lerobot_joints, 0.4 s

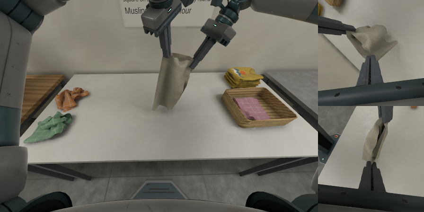R joints 117 42 -104 92 -45 78 -58, 593 -151 326, -13 48 -87, 97 25 -1, 2. L joints 115 17 -80 101 98 -91 -41, 578 -33 384, 33 -15 -93, -74 57 -35, 2. Torso joints 652. Base. Head 0 49. Camera 134 -1 574, 66 0 -75, 0 -100 0
{"right_j1.pos": 117.4, "right_j2.pos": 41.9, "right_j3.pos": -103.7, "right_j4.pos": 91.9, "right_j5.pos": -45.0, "right_j6.pos": 78.3, "right_j7.pos": -57.6, "right_grip.pos": 2, "left_j1.pos": 114.6, "left_j2.pos": 17.0, "left_j3.pos": -80.3, "left_j4.pos": 100.6, "left_j5.pos": 97.6, "left_j6.pos": -91.3, "left_j7.pos": -40.6, "left_grip.pos": 2, "t1.pos": 651.9, "forward.pos": 0.0, "left.pos": 0.0, "turn_left.pos": 0.0, "pan.pos": 0.0, "tilt.pos": 48.7}

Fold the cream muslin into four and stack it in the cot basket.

{"right_j1.pos": 122.2, "right_j2.pos": 39.0, "right_j3.pos": -105.1, "right_j4.pos": 90.6, "right_j5.pos": -44.3, "right_j6.pos": 81.1, "right_j7.pos": -51.7, "right_grip.pos": 4, "left_j1.pos": 115.6, "left_j2.pos": 16.8, "left_j3.pos": -79.3, "left_j4.pos": 94.3, "left_j5.pos": 104.0, "left_j6.pos": -94.9, "left_j7.pos": -36.7, "left_grip.pos": 0, "t1.pos": 652.3, "forward.pos": 0.0, "left.pos": 0.1, "turn_left.pos": 0.0, "pan.pos": 0.0, "tilt.pos": 48.6}
